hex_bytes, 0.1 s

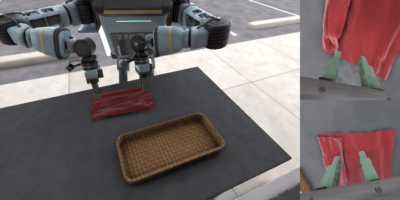R -237 492 511, 9 95 -31, -29 32 90, 35. L -21 492 563, 9 95 -31, -28 32 90, 35. Base. Camera 552, 1 72 69, 100 -2 0

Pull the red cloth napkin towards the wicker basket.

7DD8B27CB6D67F980DAEB7CE8E87BA7027EC831AF4800800800
